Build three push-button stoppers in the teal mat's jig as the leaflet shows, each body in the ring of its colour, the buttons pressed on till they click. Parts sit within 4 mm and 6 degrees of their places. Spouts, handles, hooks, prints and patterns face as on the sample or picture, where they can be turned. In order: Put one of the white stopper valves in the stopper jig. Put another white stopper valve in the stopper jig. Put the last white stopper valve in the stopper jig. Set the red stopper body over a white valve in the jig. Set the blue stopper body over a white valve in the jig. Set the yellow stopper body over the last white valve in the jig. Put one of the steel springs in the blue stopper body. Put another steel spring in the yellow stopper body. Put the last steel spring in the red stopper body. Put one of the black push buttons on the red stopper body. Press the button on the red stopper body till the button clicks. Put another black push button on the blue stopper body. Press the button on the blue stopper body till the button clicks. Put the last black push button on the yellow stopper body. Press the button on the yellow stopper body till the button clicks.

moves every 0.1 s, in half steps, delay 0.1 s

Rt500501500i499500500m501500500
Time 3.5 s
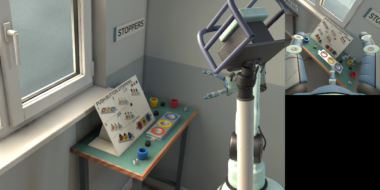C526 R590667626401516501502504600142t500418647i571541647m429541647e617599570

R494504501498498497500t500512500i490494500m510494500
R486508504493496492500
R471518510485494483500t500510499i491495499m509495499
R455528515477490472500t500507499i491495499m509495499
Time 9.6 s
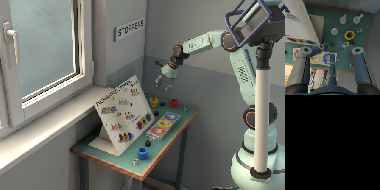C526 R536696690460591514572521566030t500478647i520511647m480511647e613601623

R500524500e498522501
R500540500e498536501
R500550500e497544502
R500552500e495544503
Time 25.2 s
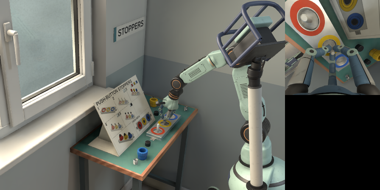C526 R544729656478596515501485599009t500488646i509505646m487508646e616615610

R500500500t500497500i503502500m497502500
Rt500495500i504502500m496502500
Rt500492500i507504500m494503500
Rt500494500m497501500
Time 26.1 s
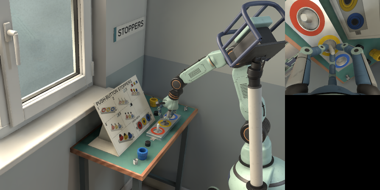C526 R544730656478596515501485599025t500480646i517510646m482510647e616615610

R503470501
R497464515501502502500
R490466534502504503500t500498500i503502500m498502500
R480474561503504505500
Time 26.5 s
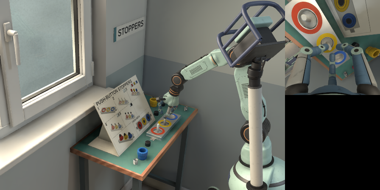C526 R543723658477596516502484599025t500480646i517510646m482510647e618614609

R471484582503506505500
R467492594503506505500
R466496596504506507500
R465498595504506507500
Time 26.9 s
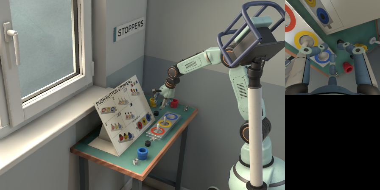C526 R537720677474595519507482598030t500478646i520512646m480512647e613618615

R464498593506506506500
R465498595507506508500
R467498594505506509500
R465498595505506509500
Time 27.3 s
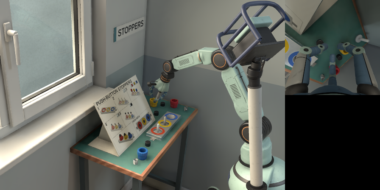C526 R530719698471593523512480597030t500478646i520512646m480512647e606625625

R464498593504506507500
R462498594504506507500
R464502593505504509500
R467506586507504508500
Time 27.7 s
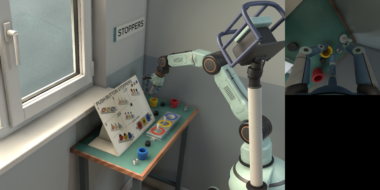C526 R522719719467591526517478596030t500478646i520512646m480512647e599636638

R469510574506506506500
R477512551503504505500
R483514531502502503500
R490510515
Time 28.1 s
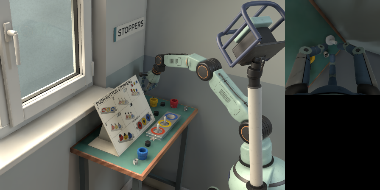C526 R517721733465589529521477595030t500478646i520512646m480512647e594650648

R494508506
hold
hold
hold
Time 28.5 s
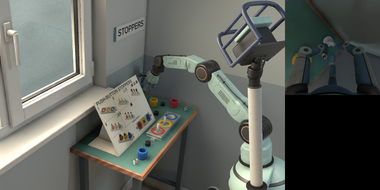C526 R516723735465589530522476595030t500478646i520512646m480512647e593653650

R495512503501500502500
R489524509
R484532512
R484534512t500504500i496498500m504497500
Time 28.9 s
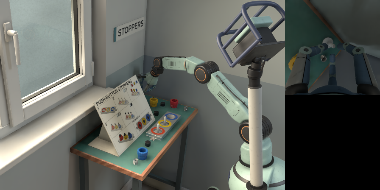C526 R514726736464588531522476595030t500478646i520512646m480512647e592655651

R491524508
R496512505t500504500i496498500m504497500
Rt500504500i496498500m505498500
Rt500504500i496498500m505498500
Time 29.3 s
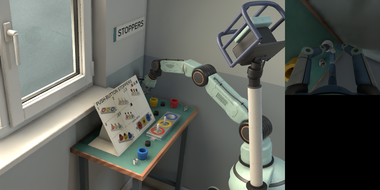C526 R512731737464588530522476595020t500483646i516509646m484509647e590660653

R500500500t500504500i496498500m505498500
Rt500504500i496497500m505497500
Rt500504500i496497500m505497500
Rt500501500i498499499m502498499
Rt500504498i494497496m506496496
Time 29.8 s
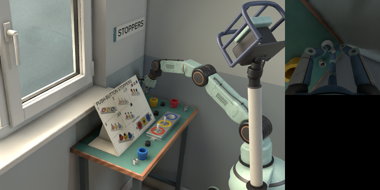C526 R512730737464588531522476595012t500486647i513507647m489507648e590660653

Rt500507496i490494494m510494493
Rt500508496i489494494m511493493
R500492500m510494494
R500478500i491495495
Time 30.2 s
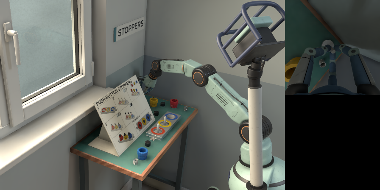C526 R512731737464588531522476595010t500487646i511507646m490506646e590660653

R504460495
R512444486
R525436467
R539444444501500502500
